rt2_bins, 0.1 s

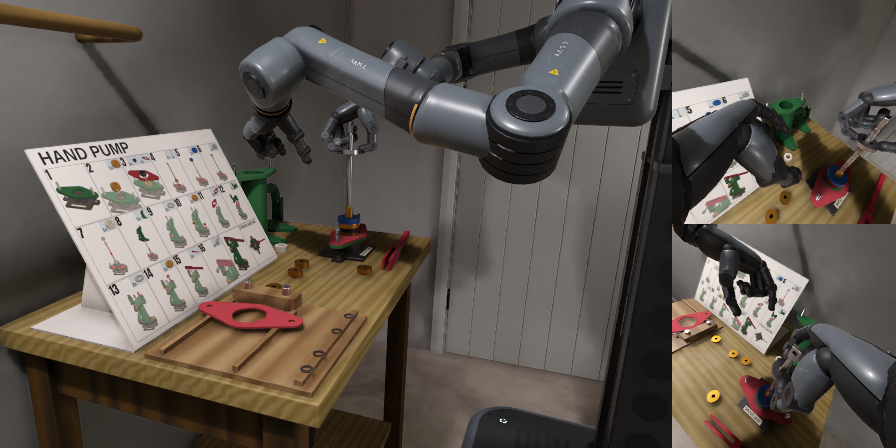R 481 149 200, -14 27 -95, 95 32 -4, 17, tips 17 23 108, 26 68 109, 6 44 67, -13 41 60. L 544 283 210, -19 -61 -77, -96 29 0, 37, tips 16 -10 123, 27 -82 125, 6 -44 75, -13 -40 67. Base. Camera 98 1086 326, 39 -88 -26, -91 -41 1

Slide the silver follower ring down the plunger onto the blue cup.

0 128 128 112 129 128 128 218 128 128 128 128 128 128 128 128 128 128 128 128 128 128 128 128 128 128 158 128 128 128 128 128 128 128 128 128 128 128 128 128 128 128
